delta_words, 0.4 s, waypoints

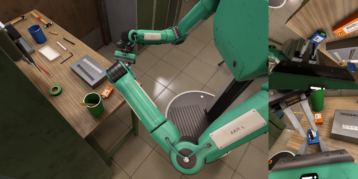R -86 703 558, -23 62 -75, -95 1 30, 39. L -88 655 540, -6 76 64, -100 -1 -8, 22. Base. Camera 722, -2 83 55, 100 2 0

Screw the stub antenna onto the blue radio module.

R down 1 tipaway 0 close 9 L left 1 up 5 away 6 tipnear 27 tipright 2 B500500500
